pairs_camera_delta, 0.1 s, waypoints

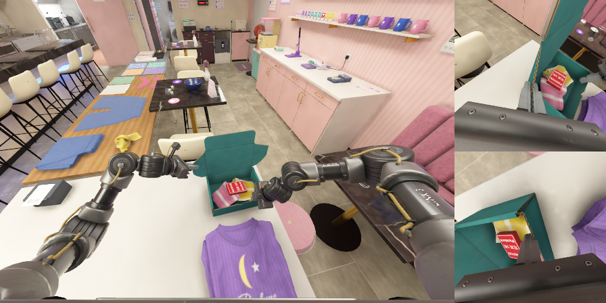R 127 226 732, -28 41 86, 11 91 -40, 0. L -148 69 700, 56 9 83, 69 51 -52, 2. Base. Head 0 45. Camera 757, 0 -71 -71

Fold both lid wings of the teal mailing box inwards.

R: position x=-6 y=+0 z=+3 rotation rx=-0.2 ry=+0.1 rz=-0.2 grip=+1 | L: position x=-2 y=-2 z=+1 rotation rx=+0.9 ry=-1.0 rz=-0.4 grip=-2 | base forward=+0 left=+0 turn_left=+0.0 | head pan=+0.1 tilt=+0.0
